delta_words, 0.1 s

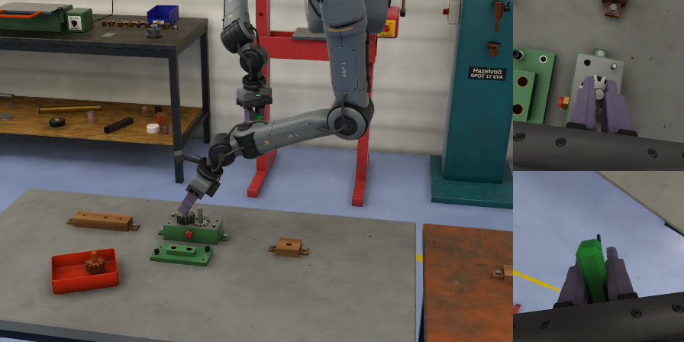R -10 749 1978, 0 100 0, -87 0 -50, 22. L -198 882 1724, -52 85 10, 20 0 98, 13. Base. Camera 971, 0 41 91, 100 0 0

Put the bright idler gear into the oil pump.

R right 0 close 21 L down 4 tipaway 0 close 13 B500500500
